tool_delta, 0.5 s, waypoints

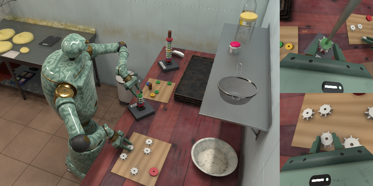R -121 1293 935, 71 70 -9, -12 0 -99, 37. L -55 1140 1286, 56 71 -42, -59 -1 -81, 47. Base. Camera 2120, -3 66 75, 100 4 0

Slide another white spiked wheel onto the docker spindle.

R530492477500500500496 L498491475498500501500 B500500500
